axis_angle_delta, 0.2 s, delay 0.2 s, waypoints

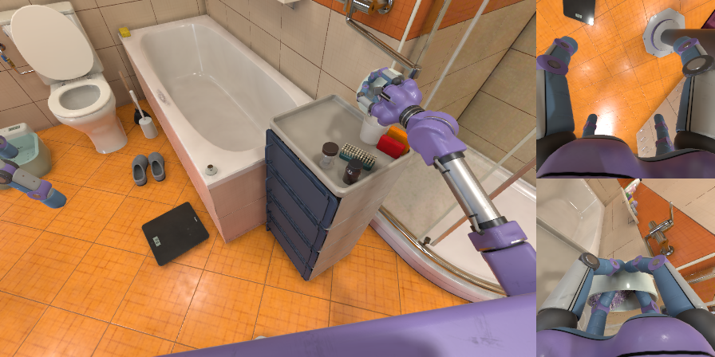R 754 -427 1102, 99 12 -8, 14 -97 18, 8, tips 0 -15 174, 11 -1 173, -2 12 173, -11 0 172. L 329 363 1238, 0 0 -100, 0 -100 0, 195, tips 0 110 179, 110 0 179, 0 -110 179, -110 0 179. Camera 95 -11 1523, 62 -9 -78, -14 -99 0

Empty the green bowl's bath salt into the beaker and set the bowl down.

right position: -0.1 -0.1 0.1; rotation: -0.66 -0.75 -0.01 0.9; gripper: 0.0; thumb: -0.6 1.8 -1.3; index: -2.5 0.8 -2.0; middle: 2.1 -3.1 -2.9; ring: 3.1 -0.4 -2.6
left position: 0.0 0.0 0.0
